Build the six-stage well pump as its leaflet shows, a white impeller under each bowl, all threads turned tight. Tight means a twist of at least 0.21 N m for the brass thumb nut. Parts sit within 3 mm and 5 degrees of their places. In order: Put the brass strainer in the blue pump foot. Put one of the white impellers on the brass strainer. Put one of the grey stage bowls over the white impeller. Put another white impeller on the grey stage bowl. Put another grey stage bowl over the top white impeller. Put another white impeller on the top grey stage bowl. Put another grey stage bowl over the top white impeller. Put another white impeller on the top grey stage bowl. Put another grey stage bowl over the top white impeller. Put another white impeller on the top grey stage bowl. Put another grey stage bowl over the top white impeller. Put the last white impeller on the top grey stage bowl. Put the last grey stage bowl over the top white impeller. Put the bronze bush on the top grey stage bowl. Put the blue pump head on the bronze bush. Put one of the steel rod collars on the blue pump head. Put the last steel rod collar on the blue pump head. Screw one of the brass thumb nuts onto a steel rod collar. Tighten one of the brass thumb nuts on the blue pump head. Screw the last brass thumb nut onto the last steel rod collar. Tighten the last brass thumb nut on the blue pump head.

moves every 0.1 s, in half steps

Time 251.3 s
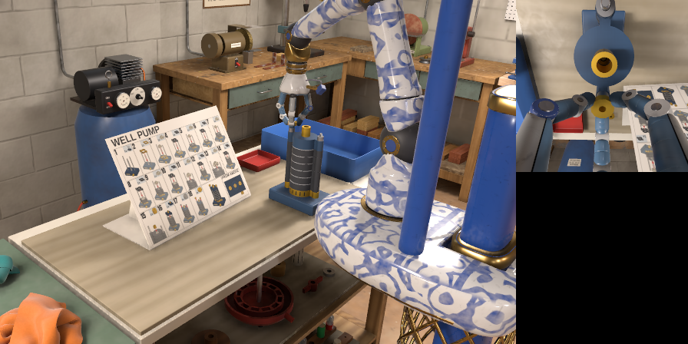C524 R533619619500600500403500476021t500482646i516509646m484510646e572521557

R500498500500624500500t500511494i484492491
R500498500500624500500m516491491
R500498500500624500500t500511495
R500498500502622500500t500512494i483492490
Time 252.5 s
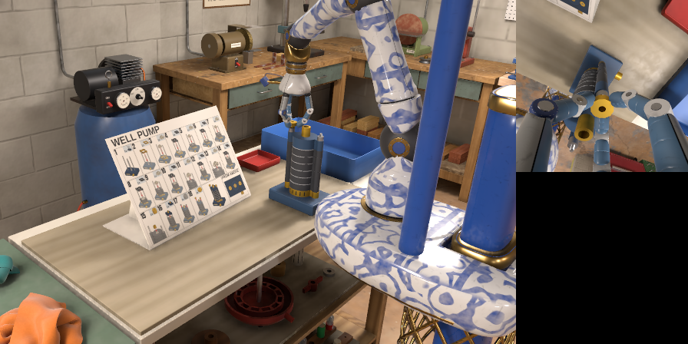C524 R533619619500600500575500566021t500482646i516509645m483509646e564522552

R502498500502624500500
R502498500500624500500
R502496500500624500500
R500498500500624500500
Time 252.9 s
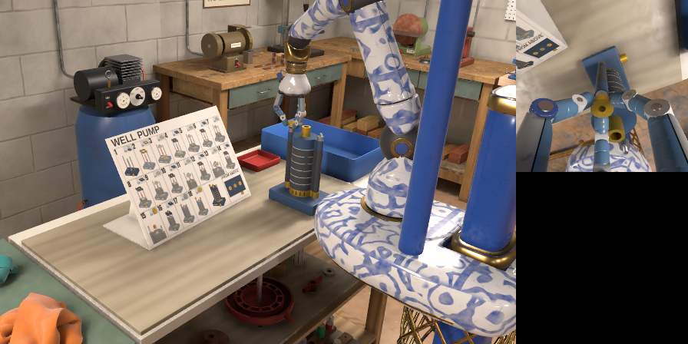C524 R533619619500600499600500494021t500482646i516509645m483509646e561523550

R502498500502624500500
R502496500500616498500t500510495i486494493m515493492
R502496500500580498500t500504499i495498498m505498498
R502498500500540500500t500499500i501500500m499500500
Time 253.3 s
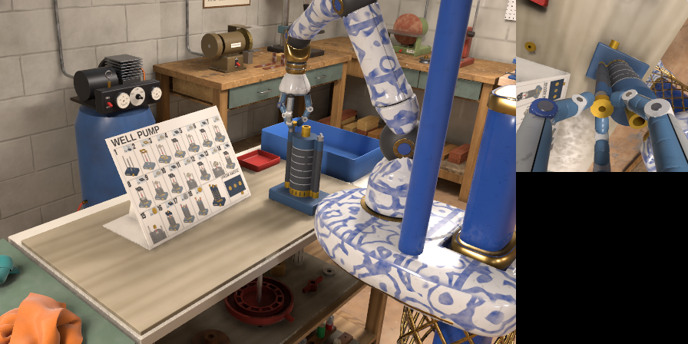C524 R533619619500600500565500424023t500481646i516509646m483510646e557524548

Rt500499500i501501500m499500500
Rt500498500i501501500m499500500
R500498500500500498500t500498500i502501500m499501500
Rt500498499i502501499m498501499
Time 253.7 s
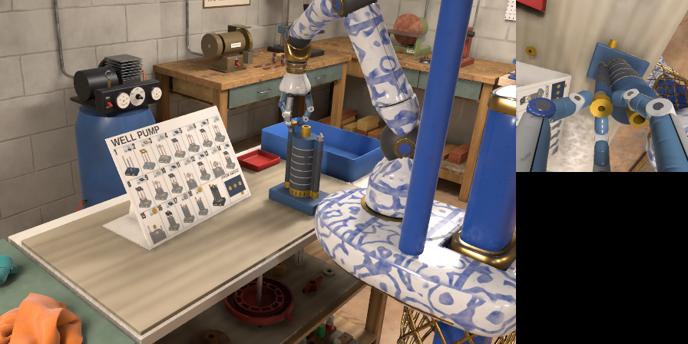C524 R533619619500600500563500422027t500478646i518510646m481511646e557524548

Ri502501500
R500500500500492500500t500498500m499501500
R500500500500450500500i502501501m499501501
R500500500500404502500t500498501i502501501m499501501
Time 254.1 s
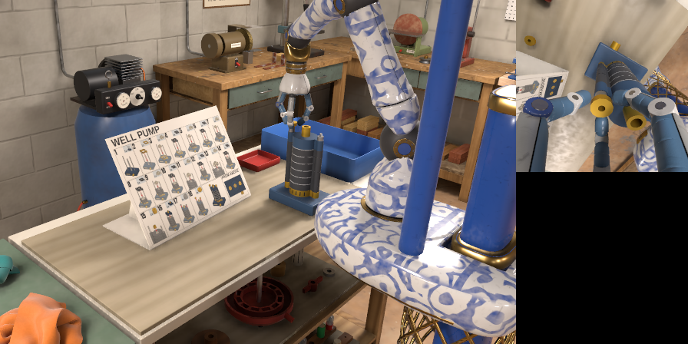C524 R533619619500600500579500439031t500476646i520511646m479512646e557524548

R502498500500382502500i502501501
R500498500500376500500m499501500
R500500500500374500500t500499500i501501500
R500500500498376500500
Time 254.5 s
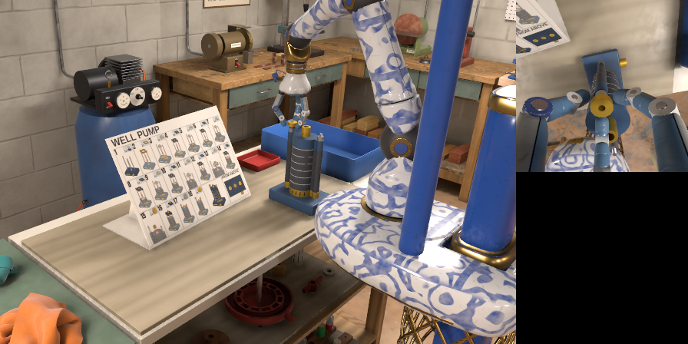C524 R533619619500600500597500524034t500475646i522512646m478512646e562523551

R502498500498376500500
R500500500500376500500
R500500500500376500500
R500500500498376500500
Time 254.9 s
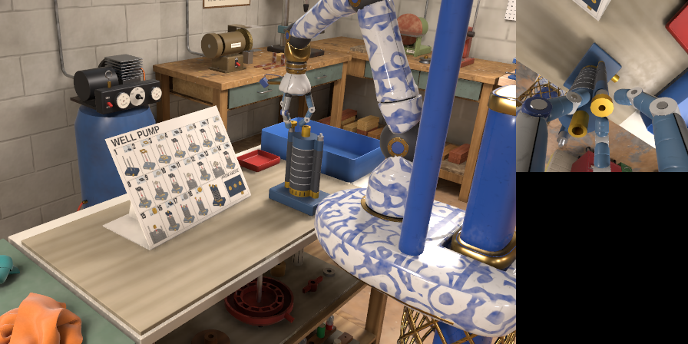C524 R533619619500600500542499591035t500475646i522513646m478513646e566522553

R500500500498376500500
R500500500498378502500
R500498500500376500500
R500498500500376500500
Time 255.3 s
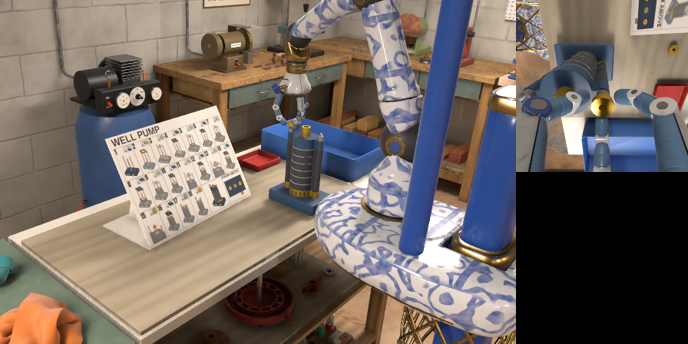C524 R533619619500600500456500590035t500475646i522513646m478513646e568522554

R500500500500376500500
R500500500498374500500
R500500500498374500500
R500500500498376500500
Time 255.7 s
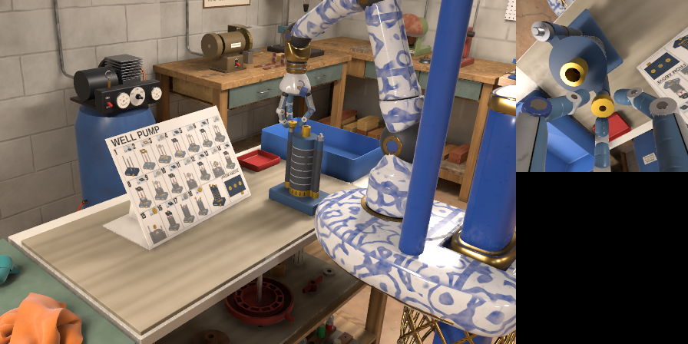C524 R533619619500600500402500522035t500475646i522513646m478513646e571521556

R500500500500376500500
R500498500500376500500e504500500
R500498500500376500500
R500500500498376500500
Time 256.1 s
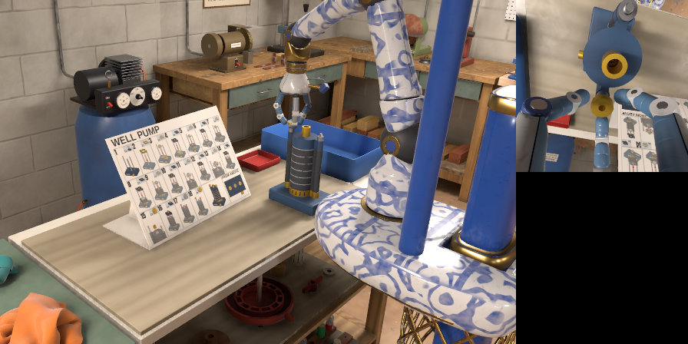C524 R533619619500600500422500437035t500475646i522513646m478513646e572521557

R500500500498376500500
R500500500500376500500t500502500i498499500m502499500
R500500500500374500500t500504500i496498500m504498500
R500500500500384500500t500504500
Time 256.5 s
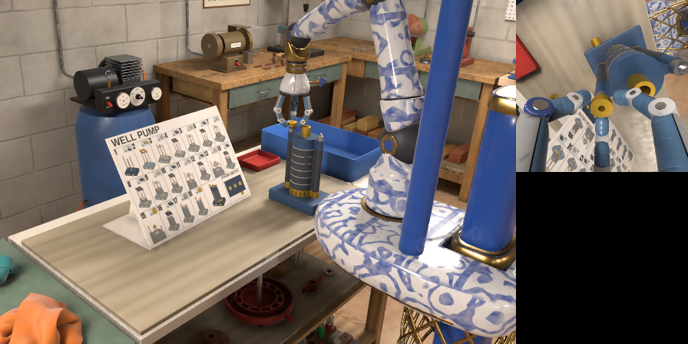C524 R533619619500600500500500400030t500477646i520512646m480512646e574521558

R500500500500426500500t500504500i496498500m504498500
R500500500500470502500t500501499i498499499m502499499
Rt500509497i489493495m511493495
Rt500516492i480488488m520488488
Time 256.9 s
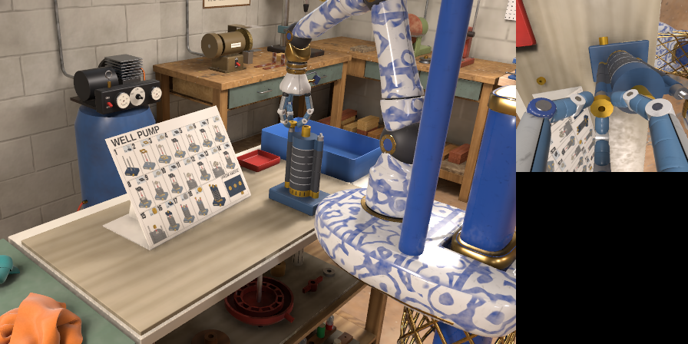C524 R533619619500600500522500403023t500481645i517510646m483510646e575521559

R500498500500510500500
R500498500500550500500
R500498500500594500500
R500498500500618498500t500514493i480489488m519488488
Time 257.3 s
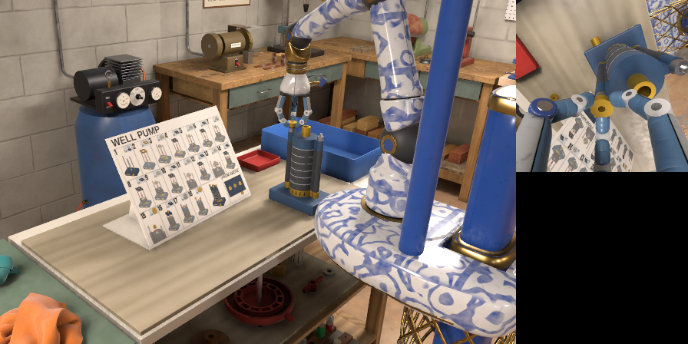C524 R533619619500600500478500402021t500482645i516509645m484510645e574521558

R500498500500624498500t500516492i478488487m521487487
R500498500500624500500t500518491i476487485m523485485
R502498500502624500500i476488485m522485485
R502498500502624500500t500517491m521486486
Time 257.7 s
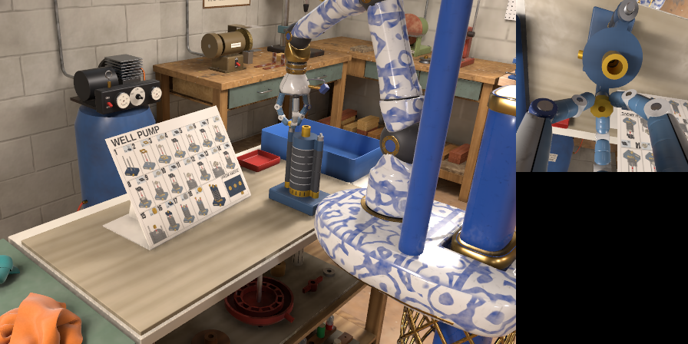C524 R533619619500600500416500446021t500482645i516509645m485510645e572521557

R502498500500624500500
R502498500500624500500i477488486
R502498500500624500500
R502498500500624500500
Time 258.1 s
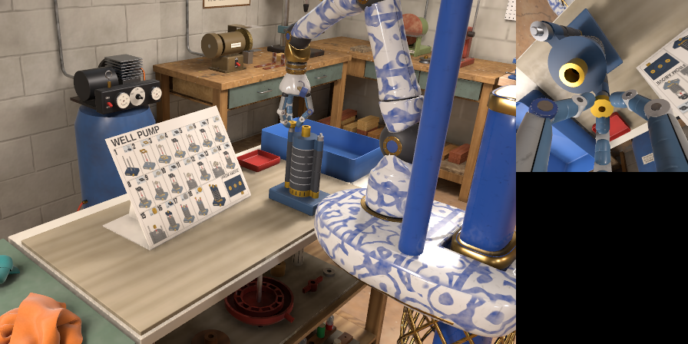C524 R533619619500600500409500542021t500482645i516509645m485510645e571521556

R502498500500622500500
R502498500500624500500t500516492i477489486m520486487
R502498500500626500500e483500489
R502498500500624500500
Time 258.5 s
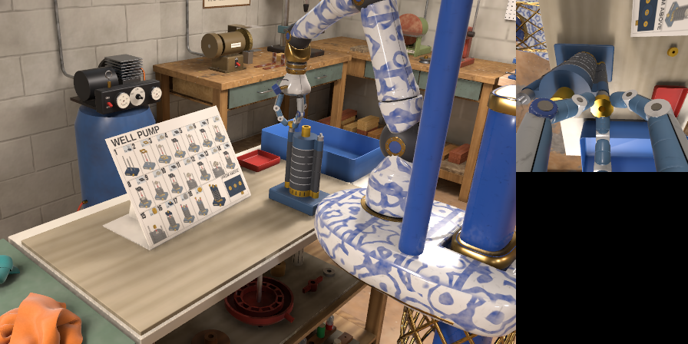C524 R532619619500600500475500597021t500482645i516510645m485510645e568522554

R502498500500624498500
R502498500500622498500
R502498500502622500500
R502498498502624500500t500516492i478489487m519486487
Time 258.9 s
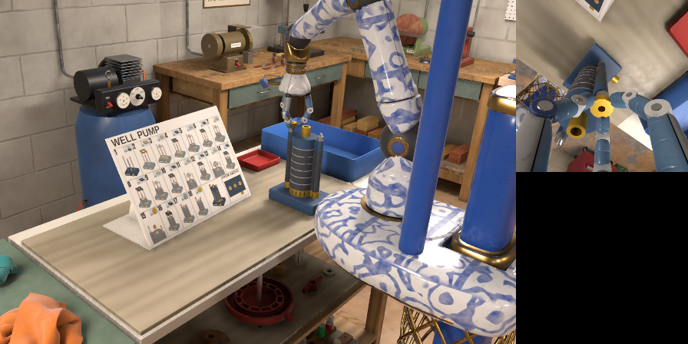C524 R533619619500600500559500581021t500482645i516510645m485510645e565522553

R502498498500626500500
R502498500500624500500
R502498498500624498500
R502498498500622498500
